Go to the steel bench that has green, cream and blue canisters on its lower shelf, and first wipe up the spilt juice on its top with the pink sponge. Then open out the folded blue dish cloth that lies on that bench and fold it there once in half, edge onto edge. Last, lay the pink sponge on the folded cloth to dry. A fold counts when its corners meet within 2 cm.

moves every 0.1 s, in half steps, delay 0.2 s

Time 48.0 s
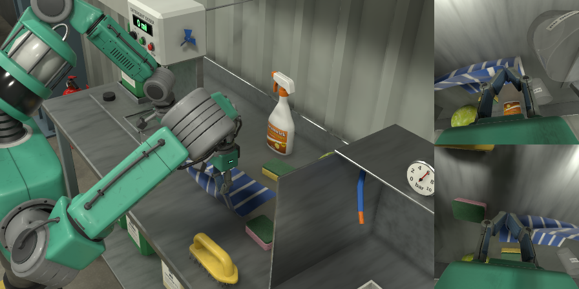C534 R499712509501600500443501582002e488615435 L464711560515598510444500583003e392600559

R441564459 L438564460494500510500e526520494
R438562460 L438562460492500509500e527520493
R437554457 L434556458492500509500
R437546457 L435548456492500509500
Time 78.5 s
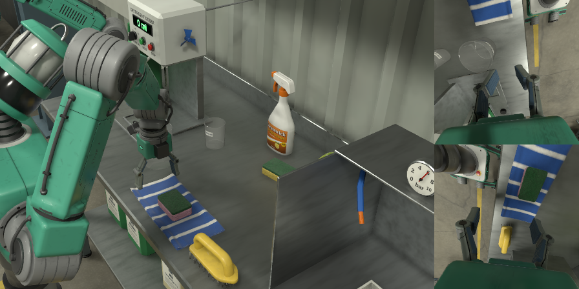C534 R459697504500600499583500556090e449589439 L426680572500600500417500444034e356582550

hold
hold
hold
hold
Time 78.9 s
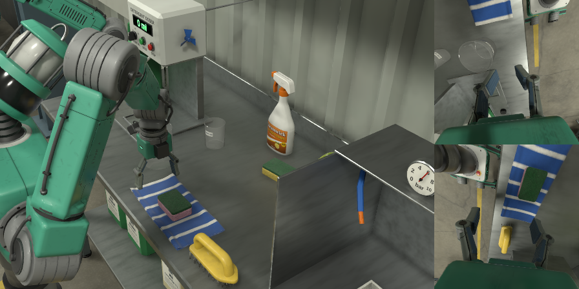C534 R459697504500600499583500556090e449589439 L426680572500600500417500444034e356582550

done
